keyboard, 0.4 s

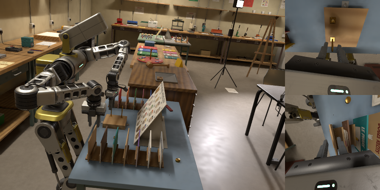R -187 589 1105, 0 98 17, 100 0 -4, 30. L -139 644 1462, 0 100 0, -24 0 -97, 30. Base. Camera 742, 3 35 94, 100 -10 0

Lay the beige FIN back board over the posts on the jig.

R> a1 f30 s1 L> a1 r31 w1 q1
